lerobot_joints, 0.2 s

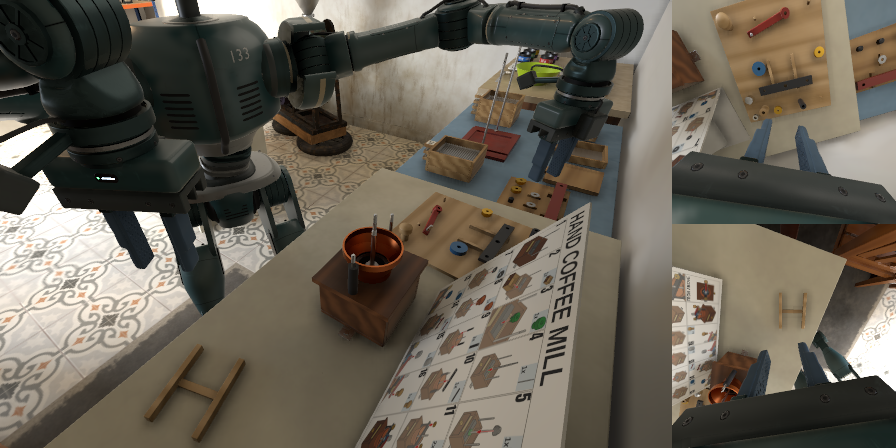R joints 108 27 -89 83 -75 102 87, 496 -118 273, 0 -1 -100, -50 -86 1, 40. L joints 122 63 -120 72 104 -94 4, 485 485 216, -2 -1 -100, 4 100 -1, 34. Torso joints 355. Base. Camera 804 -62 512, -72 32 -62, 42 91 -2
{"right_j1.pos": 107.8, "right_j2.pos": 27.2, "right_j3.pos": -88.7, "right_j4.pos": 82.6, "right_j5.pos": -75.4, "right_j6.pos": 101.6, "right_j7.pos": 87.3, "right_grip.pos": 36, "left_j1.pos": 121.6, "left_j2.pos": 62.9, "left_j3.pos": -120.0, "left_j4.pos": 72.0, "left_j5.pos": 104.0, "left_j6.pos": -93.9, "left_j7.pos": 3.6, "left_grip.pos": 31, "t1.pos": 355.2, "forward.pos": 0.0, "left.pos": 0.0, "turn_left.pos": 0.0}

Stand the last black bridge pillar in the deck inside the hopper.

{"right_j1.pos": 107.7, "right_j2.pos": 27.1, "right_j3.pos": -88.7, "right_j4.pos": 82.6, "right_j5.pos": -75.4, "right_j6.pos": 101.6, "right_j7.pos": 87.3, "right_grip.pos": 36, "left_j1.pos": 115.5, "left_j2.pos": 65.2, "left_j3.pos": -120.5, "left_j4.pos": 69.7, "left_j5.pos": 102.4, "left_j6.pos": -87.6, "left_j7.pos": 6.1, "left_grip.pos": 31, "t1.pos": 355.2, "forward.pos": 0.0, "left.pos": 0.0, "turn_left.pos": 0.0}
